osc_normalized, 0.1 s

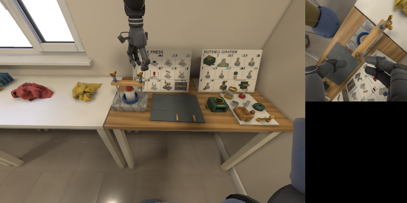R 688 -3 1089, 0 0 -100, 89 45 1, 44, tips 0 -34 162, 15 31 163, -15 34 163. Base. Head -6 42. Camera 139 -12 1348, 73 -8 -68, -11 -99 0

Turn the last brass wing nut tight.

[-0.072, -0.003, 0.083, 0.000, 0.000, 0.000, 0.13, 0.000, -0.011, 0.006, 0.000, 0.000, 0.000, 0.000, 0.000, 0.000, 0.000, 0.000, 0.000, 0.000, 0.000]
